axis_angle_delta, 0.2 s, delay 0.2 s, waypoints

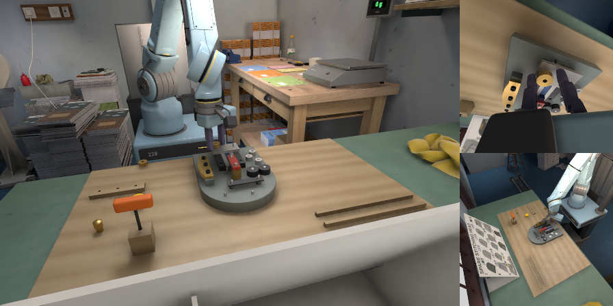R 416 128 76, 1 0 -100, -55 83 -1, 30. Camera 1021 46 349, -88 19 -44, 23 97 -4

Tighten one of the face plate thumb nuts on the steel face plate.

position: 0.5 0.3 0.0; rotation: -0.01 0.02 1.00 23.3
